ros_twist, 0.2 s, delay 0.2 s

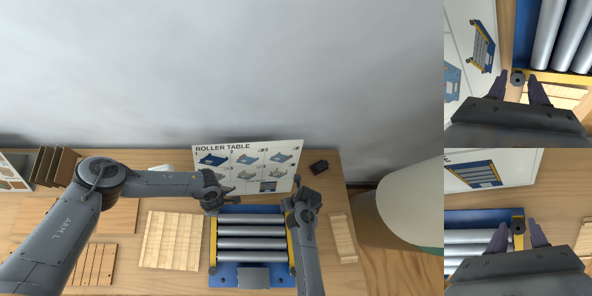R 317 -275 88, -1 0 -100, 15 -99 0, 44. L 318 34 89, 0 0 -100, -100 8 0, 44. Base. Head 0 69. Camera 216 0 1010, 36 0 -93, 0 -100 0

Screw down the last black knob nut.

right_twist: {linear: {x: -0.043, y: -0.052, z: 0.198}, angular: {x: 0.00, y: 0.00, z: 0.00}}
right_gripper: {position: 0.084}
left_twist: {linear: {x: -0.044, y: 0.052, z: 0.197}, angular: {x: 0.00, y: 0.00, z: 0.00}}
left_gripper: {position: 0.084}
cmd_vel: {linear: {x: 0.000, y: 0.000}, angular: {z: 0.00}}
head: {pan: 0.00, tilt: 0.00}
